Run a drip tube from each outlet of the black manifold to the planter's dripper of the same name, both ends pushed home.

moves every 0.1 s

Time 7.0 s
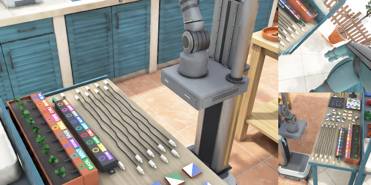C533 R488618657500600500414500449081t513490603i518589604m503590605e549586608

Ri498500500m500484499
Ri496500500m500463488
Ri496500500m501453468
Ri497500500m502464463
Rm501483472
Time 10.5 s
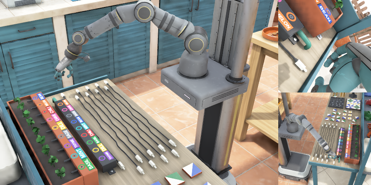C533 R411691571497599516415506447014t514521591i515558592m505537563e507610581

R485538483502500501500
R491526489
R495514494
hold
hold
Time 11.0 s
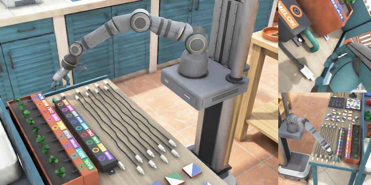C533 R408699567496598518415506447014t514521591i515558592m505537563e502619578

hold
R500498499496499497500
R499496498493499494500
R498495498489499491500
R498495498489499491500
R499497499491499493500
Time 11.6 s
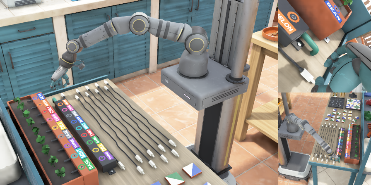C533 R408698566504600509416508446014t514521591i515558592m505537563e501624580

R499498499
hold
hold
hold
hold
R501505500
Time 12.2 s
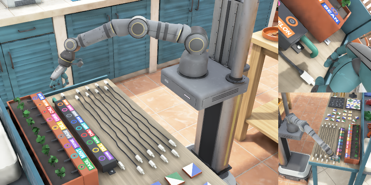C533 R408698566507600504417508445014t514521591i515558592m505537563e500627581

R501511500
R501518500
R500522500
R500524500
R500524500
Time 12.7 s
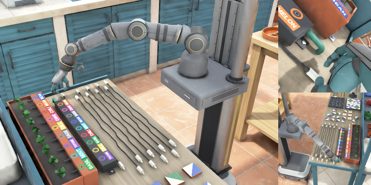C533 R408704566507600504417508445014t514521591i515558592m505537563e499631581

R500518500
R500512500t500503500i500497500
R500507500t500505500i500495500
R500504500i500495500
Ri500495500
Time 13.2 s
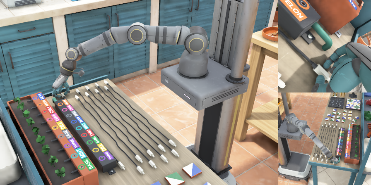C533 R408710566507600504417508445008t514525591i515554592m505537563e499635581

Rt500499500i501495500
Rt500496500i501495500
Ri501495500
Ri500495500
Ri500495500
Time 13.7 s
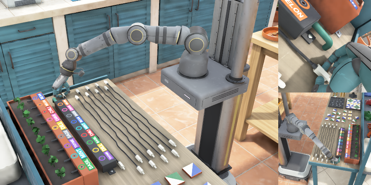C533 R408710566507600504417508445008t514522591i516547592m505537563e499635581

Rt500501499i500499499
R500498500t501507498i501495497m500500498
R500494500t501514495i502491493m500500497
R500486499499502500500t502517492i503486490
R501478498496506500500m500500497
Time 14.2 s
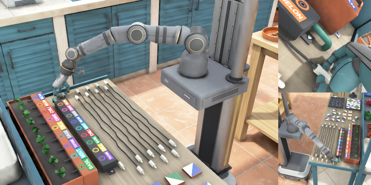C533 R408709566507600504417508445003t514525590i516545591m506537560e499634581

R502470494493511500500t502516492i503484489m500500497
R504466489490515500500
R506463484488518500500t502515493m500500497
R508463480486519500500
R509464477485520500500
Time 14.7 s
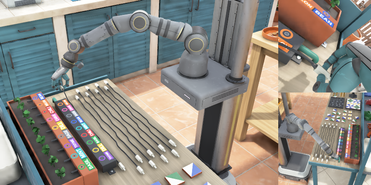C533 R410696561506599489407502462002t515526590i516545592m506537556e502619581

R509465476484520500500m500500498
R510467474484520500500
R511469472483519501500
R512473469482518502500m500501498
R512477466481518502500
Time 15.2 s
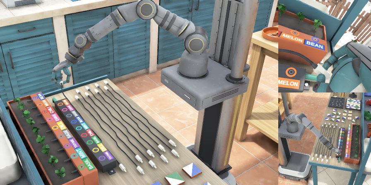C533 R413682549499594466401495489003t515526590i516545592m506537554e509605581

R513483464481517502500
R513488461480516502500
R514494460479515503500
R515496459478513503500
R515498459477511503500
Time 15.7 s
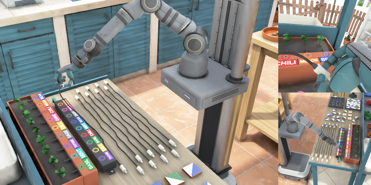C533 R418678533485581443401492514003t515526590i516545592m506538553e512603587

R514498459477509502500
R513500460476508502500
R512506461475506502500
R510515467476503501500
R508525474479501500500
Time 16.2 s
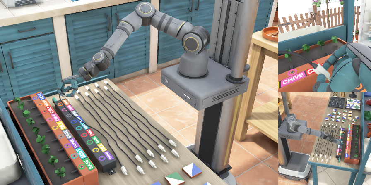C533 R424679516477558422403496526003t515526590i516545592m506538553e507623602

R505532483484500500500
R503535490
R502532495
R501526498
R501518499
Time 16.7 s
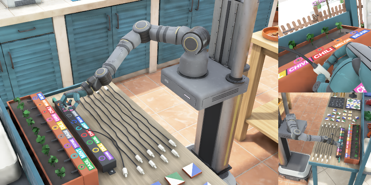C533 R425691512477547415403500526003t515526590i516545592m506538553e506644604

hold
hold
hold
hold
R498505501500501498500
R497509501499501497500
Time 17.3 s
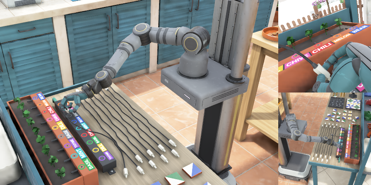C533 R425694512477547415403500526003t515526590i516545592m506538553e506646604

R497511501499501497500
R498509500
R499507500
R500505500
R501503502
